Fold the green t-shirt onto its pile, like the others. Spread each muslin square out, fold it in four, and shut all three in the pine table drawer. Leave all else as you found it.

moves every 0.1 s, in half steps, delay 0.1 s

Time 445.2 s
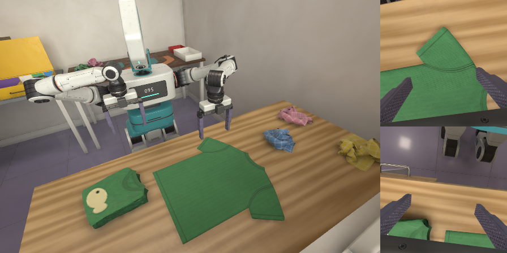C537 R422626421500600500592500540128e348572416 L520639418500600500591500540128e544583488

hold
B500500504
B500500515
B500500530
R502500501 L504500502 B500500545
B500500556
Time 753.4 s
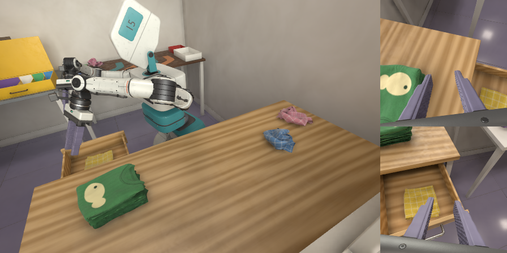C537 R335622457501574433400500499040e331611566 L377622380466585459423500563045e473569391

B500500542
B500500547
B500500552
B500500557
B500500562
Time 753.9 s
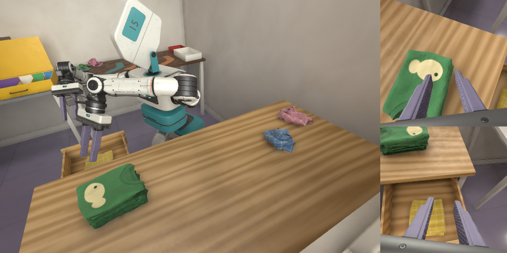C537 R345622438512574434402500482040e323611545 L400622368474585454413500550045e493569396

R501500498 B500500566
L501500498 B500500570
B500500573
L502500501 B500500576
B500500578
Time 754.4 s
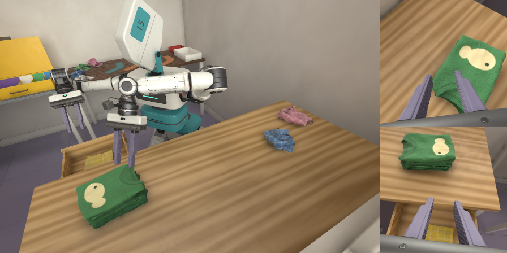C537 R367622412529574440409500458040e319611510 L438622359486585449403500526045e520569409

B500500580
L500500500 B500500582
B500500584
R502500501 B500500585
B500500585
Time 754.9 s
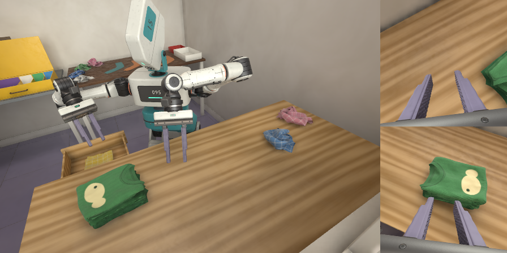C537 R401622390546574451427501432040e325611468 L485622361502585447400500495045e548569434

B500500584
B500500583
B500500582
B500500581
B500500579
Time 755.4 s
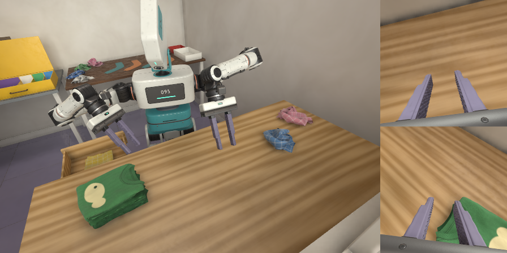C537 R442622379559575468452501412040e345611429 L530622378519585450407500464045e567569467

B500500577
B500500574
B500500570
B500500566
R498498499 B500500562
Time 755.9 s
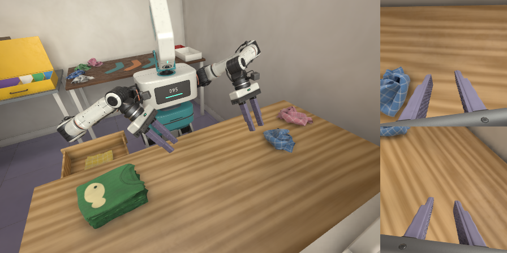C537 R476622380565575485476500403040e372611401 L562622402531585457419500441045e574569501

B500500558
B500500553
B500500548
L499500497 B500500543
B500500538
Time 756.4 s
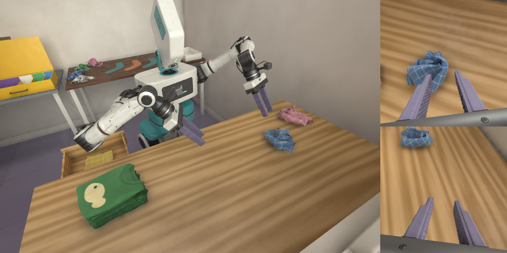C537 R506622389567575500500500400040e397611386 L584622430540585466436500423045e573569527

R498500499 B500500532
B500500525
B500500519
B500500513
R498500499 L498500499 B500500507
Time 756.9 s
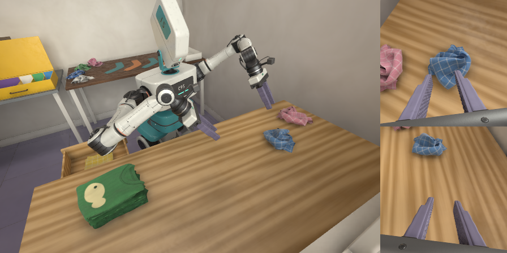C537 R519622395566574508511500401040e412611380 L592622445544585471445500417045e571569540

hold
hold
hold
hold
L508502506500510500500
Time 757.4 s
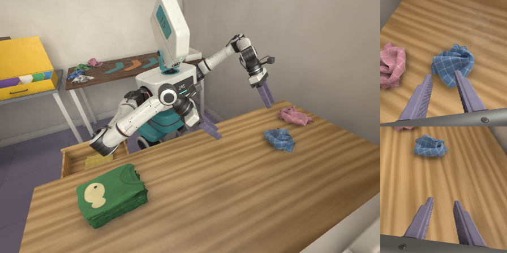C537 R520622396566574509513500401040e413611380 L593622447545585471446500416045e570569541

L516506513500520500500
L520508514498524499500
L520508514498524499500
L521508515500526500500
L522510514500528500500
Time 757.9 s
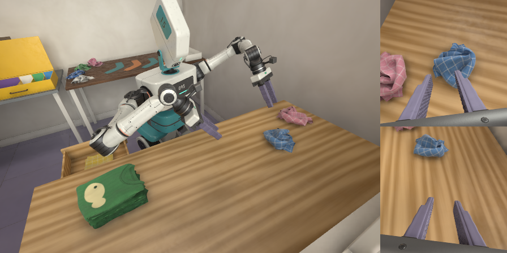C537 R520622396566574509513500401040e413611380 L597623450539584463431500428045e573574549

L522512514500530500500
L522512514500532500500
L522514514498532499500
L523514512498532499497
L523516512500532500500
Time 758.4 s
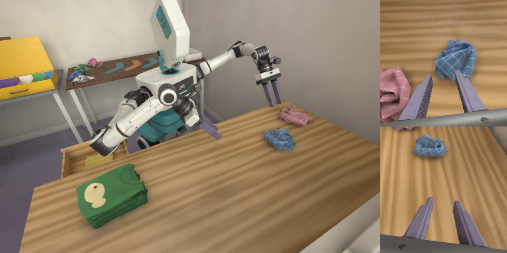C537 R520622396566574509513500401040e413611380 L603627454526584453413500451045e576582558

L521516511500534500500
L520516510498536499500
L520516510498536499500
L519518507498536499500
L518520505498536499500
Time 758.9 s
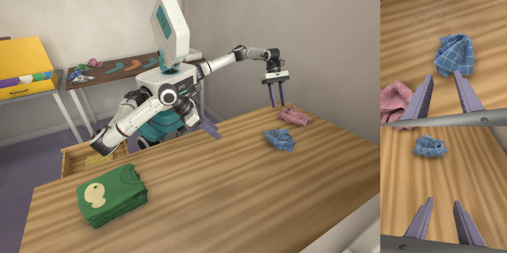C537 R520622396566574509513500401040e413611380 L609631457510584446402500482042e578590562

L518520505498536499500e506512488
L516520504498536499500
L515520501498534499500
L516522499500534500500
L517522497500532500500
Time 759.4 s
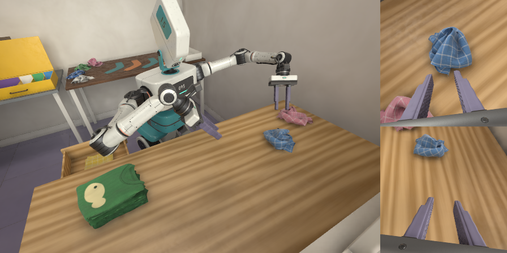C537 R521622396566574509513500401040e413611380 L614637457491583444401500515042e580594558

L515520496498532499500
L513520497498530499500
L513520497500528500500
L513520496500526500500
L511516496498522499500
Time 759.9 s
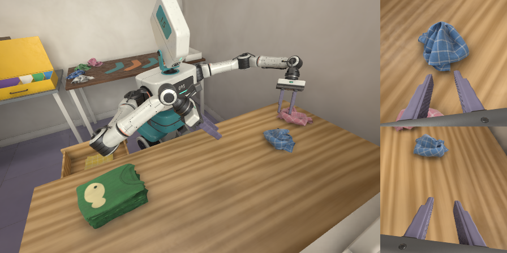C537 R520622396566574509513500401040e413611380 L618642457475582449410499543042e582598546

L505510498498514499500
hold
hold
hold
hold
L501500503 B500500499
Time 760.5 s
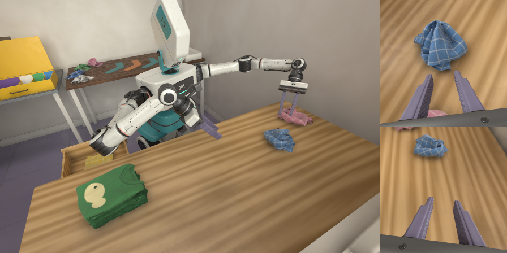C537 R521622396566574509513500401040e413611380 L619644456471582450414500551042e582599538

R496500498 L502500505500498500500 B500500497
R495500497500502500500 L502500505 B500500494
R493500496 L503500508500498500500 B500500492
R492500494500502500500 L504500511 B500500490
R493500496 L506500519500496500500 B500500488
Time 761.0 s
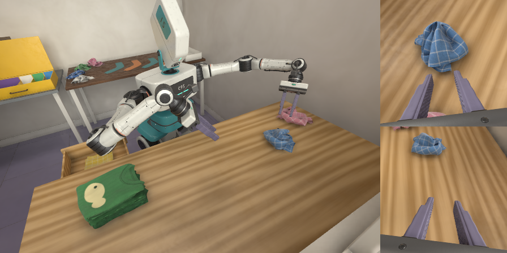C537 R517622394566574507510500400040e410611381 L618644455471582450414500551042e582599538

R493500496500502500500 L506500523 B500500486
R493500496 L509500527500496500500 B500500485
R493500496500502500500 L510498530500494500500 B500500483
R495500497 L511498535500494500500 B500500481
R493500496500502500500 L512500538500494500500 B500500480
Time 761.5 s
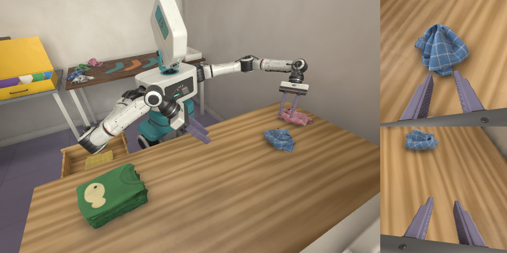C537 R508622390567574502502500400040e401611384 L617644452470582451415500552042e584600538

L515500541502492501500 B500500479
R496500500 L515500546502492501500 B500500478
R496500500 L516500548500492500500 B500500477
R496500498 L516500548500492500500 B500500477
R496500498500502500500 L517500551500492500500 B500500477
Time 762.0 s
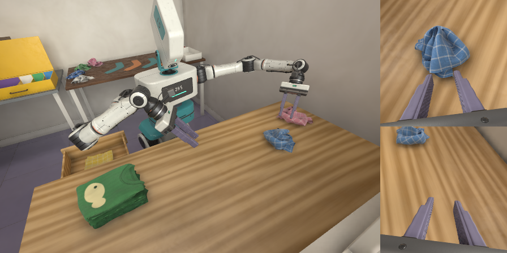C537 R497622386567574496493500400040e389611389 L617644451470582451415500553042e587601538

L517502551500492500500 B500500476
L519500552500490500500 B500500476
L519500552500490500500e493496548 B500500477
L518500554500492500500e494498546 B500500478
R503500499 L518500554500492500500 B500500479
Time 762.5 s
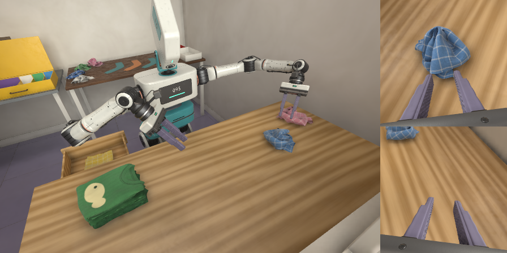C537 R485622382566574489483500401040e378612396 L617644451470582451415501553042e589601540

R504500500 L517500551502490501500 B500500480
R504502502500498500500 L516500548502492501500 B500500481
R504500502 L515500546500492500500 B500500482
R504500500 L514500543500492500500 B500500483
R506500501 L513500540500494500500 B500500485
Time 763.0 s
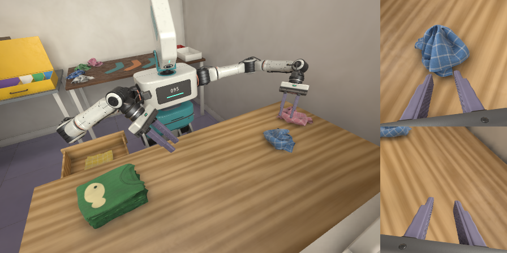C537 R477622380565574485477500403040e370612402 L617644452470582451415500552042e590603541

R508500502500498500500 L513500536500494500500 B500500488
R508500502 L512500533500494500500 B500500490
R508500502500498500500 L510500530500496500500 B500500491
R508500502 L508500524502496501500 B500500493
R508500502500498500500 L506500519502496501500 B500500496
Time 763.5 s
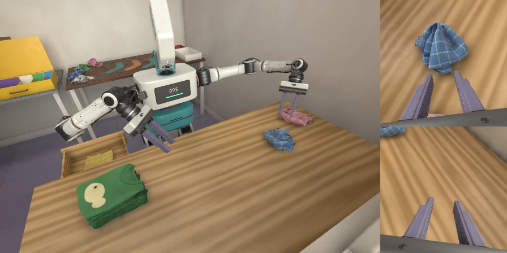C537 R473622380565574483474500403040e367612405 L618644454471582451414501552042e590606543

R509500500 L505500516
R511500501500498500500 L504500513500498500500
L502500510
R504500500500498500500 L502500505
hold
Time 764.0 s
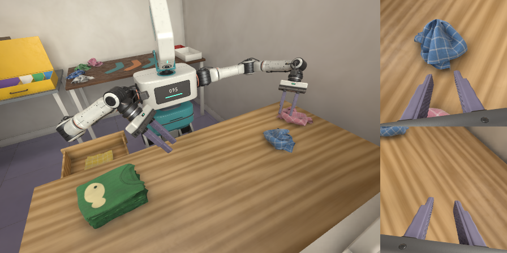C537 R475622380565574484475500403040e368612404 L619644457471582451413500550042e590606545

hold
hold
L501510494496504503500
L502520487494510504500
L500528482490514506500
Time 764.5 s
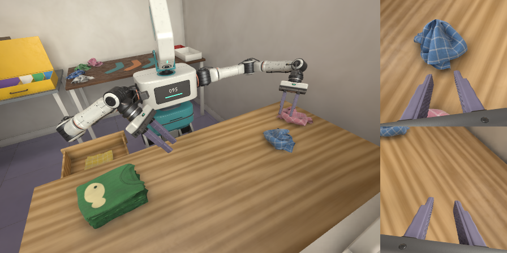C537 R475622380565574484476500403040e369612404 L619646456469581450415500552042e590606544

L498530481490514506500
L497534480489516508500
L494536477489516508500
L489536477490514506500
L487532478493512505500
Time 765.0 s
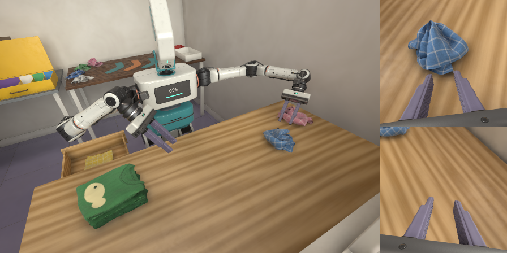C537 R475622380565574484476500403040e369612404 L618655451456573448423500564042e591608537

L483528480493510505500
L482524482496508504500
L489514490497506501500
L497504496
L500500500500500500500
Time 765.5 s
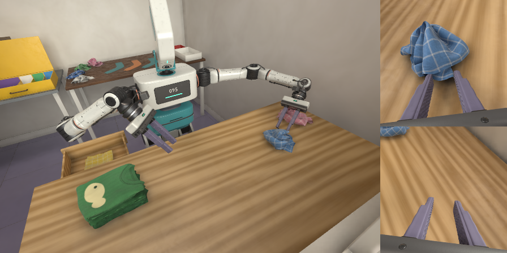C537 R475622380565574484476500403040e369612404 L614660446450569448429500570042e592610531

hold
hold
L497502496
L495506493
L492508489
L489510490500500500497
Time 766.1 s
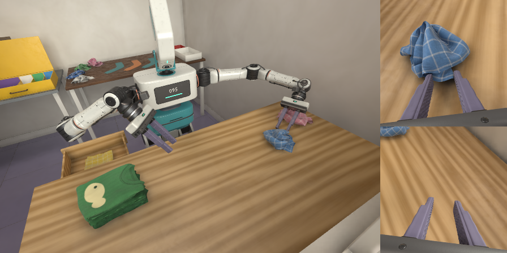C537 R475622380565574484476500403040e369612404 L614661445450569448428500570042e592610531

L491510491
L494508495
L496504496
L498502499
hold
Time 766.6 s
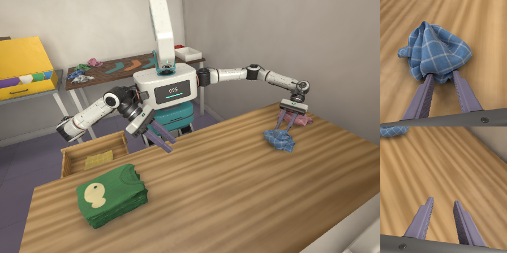C537 R475622380565574484476500403040e369612404 L612663443450569448428500570039e592611531

L500500500
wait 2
L499500502500500500496
L499500502500500500490
L499500502
L497500501500500500490
L496500503
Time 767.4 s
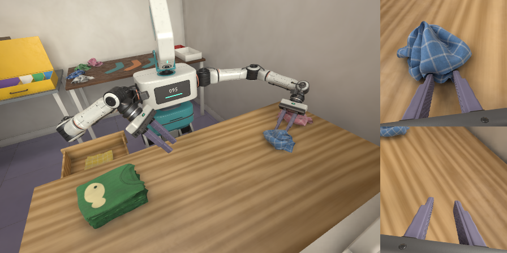C537 R475622380565574484476500403040e369612404 L611663444450569448428500570032e592611531

L498500504500500500490
hold
L497500501500500500494
L496500503
L498500504500500500493
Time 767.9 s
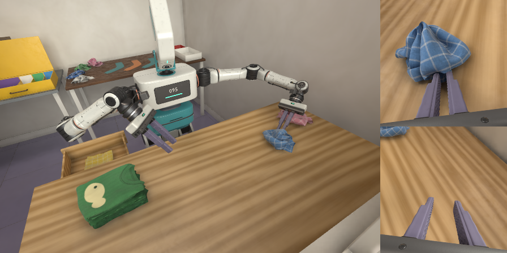C537 R475622380565574484476500403040e369612404 L611663444450569448428500570013e592611532

L498500504500500500494
L496500503
L497500501500500500495
hold
hold
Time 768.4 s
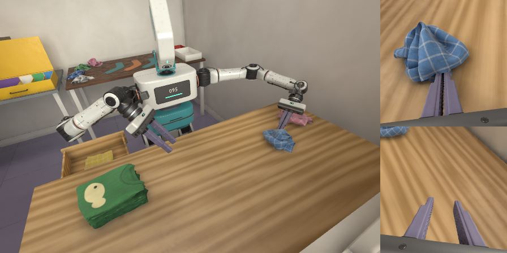C537 R475622380565574484476500403040e369612404 L610663445450570448428500570004e592611534

hold
hold
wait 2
L508492506501500498515
L516486513501500498526
L520482514504500496500
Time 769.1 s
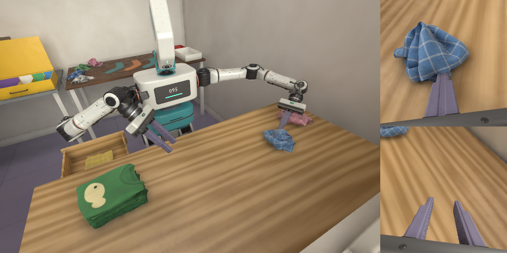C537 R475622380565574484476500403040e369612404 L611663446450570449428500570000e592611534

L517482511508500493536
L512480508509500491500
L506480505512500490527
L504482502512500490500
L501482498510500489503
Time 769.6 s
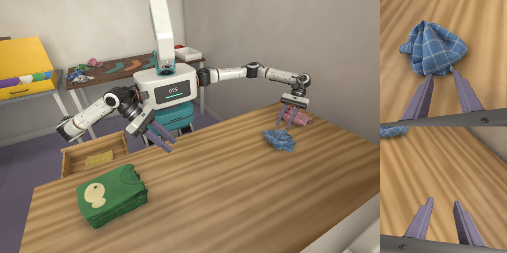C537 R475622380565574484476500403040e369612404 L615658448455576454428500570041e592608533

L500482496509500491500
L500484496508500493500
L499490497504500496500
hold
L500500500
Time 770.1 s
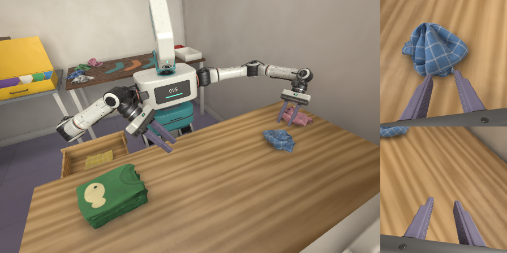C537 R475622380565574484476500403040e369612404 L615653448461583460428500570044e592606531

hold
L500502500500500500497
L497506501496504503500
L494512504492508507500
L492516503490510511500
L490518502490510511492
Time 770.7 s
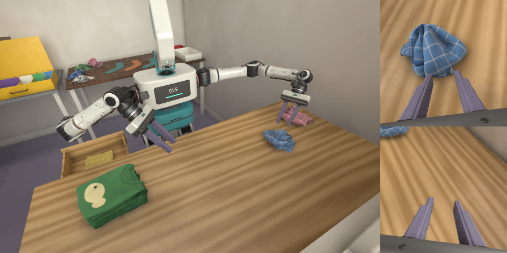C537 R475622380565574484476500403040e369612404 L614655448458581459430501572042e592607531

L487518498493510510500
L485518495493510510500
L482516491494510508500
L482514491495508506500
L488508494
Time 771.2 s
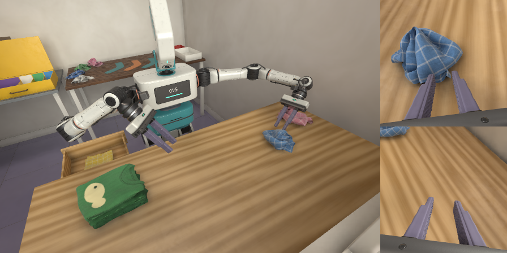C537 R475622380565574484476500403040e369612404 L611659447447573457437500578034e592609528

L496504498500500500497
L500500500500500500497
hold
L500500500500500500497
hold
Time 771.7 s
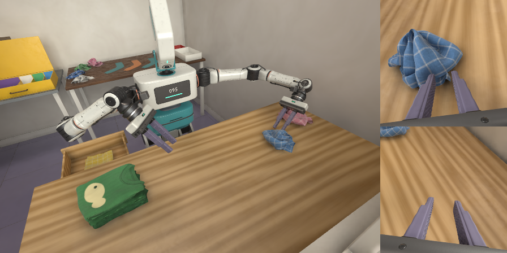C537 R475622380565574484476500403040e369612404 L609661446445572457439500579031e592610528

hold
L502498501506502492500e499486497
L501496503513504484497
L499496502515506479500
L501500503516506477500
L502500501517506475500
